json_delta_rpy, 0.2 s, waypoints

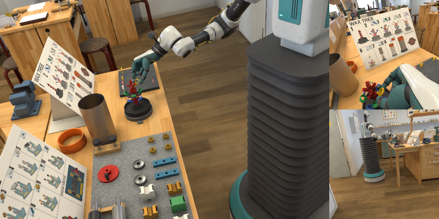R 474 -405 994, 62 34 -71, 42 -90 -6, 8, tips 15 31 124, 15 63 125, 7 44 69, -10 41 61, -22 40 55. Base. Camera 870 633 1657, -34 -72 -60, -83 53 -16

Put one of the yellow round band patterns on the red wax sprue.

{"arm": {"position": {"x": 1.2, "y": 1.1, "z": -1.8}, "grip": 0.00, "thumb": {"thumb_x": 0.0, "thumb_y": 8.0, "thumb_z": -2.0}, "index": {"index_x": 1.0, "index_y": -7.5, "index_z": -2.0}, "middle": {"middle_x": 0.0, "middle_y": 0.0, "middle_z": -0.6}, "ring": {"ring_x": -0.1, "ring_y": 0.1, "ring_z": -0.3}, "little": {"little_x": 0.0, "little_y": 0.0, "little_z": -1.0}}}
